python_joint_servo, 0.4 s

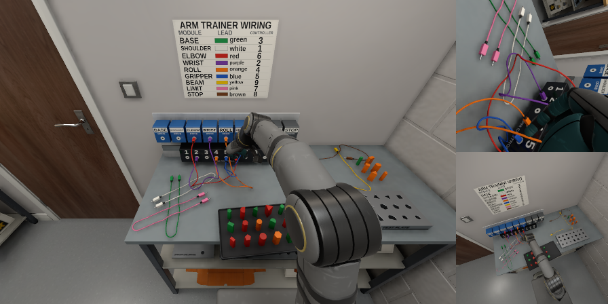R joints -26 13 -18 92 22 46 -90, 545 109 217, 41 -35 -84, 24 93 -26, 13, tips 13 22 104, 13 58 105, 6 37 62. Torso joints 534. Base. Camera 25 158 667, 77 -1 -63, -1 -100 0
arm.servo_j([-0.448, 0.231, -0.308, 1.599, 0.386, 0.797, -1.576])
arm.gripper.move(0.013)
arm.move_thumb(0.013, 0.022, 0.104)
arm.move_index(0.013, 0.058, 0.105)
arm.move_middle(0.006, 0.037, 0.062)
torso.move(0.534)
base.move(0.000, 0.000, 0.000)

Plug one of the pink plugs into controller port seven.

arm.servo_j([-0.966, 0.248, -0.419, 1.758, -0.355, 0.715, -0.236])
arm.move_thumb(0.014, 0.022, 0.104)
arm.move_middle(0.005, 0.037, 0.062)
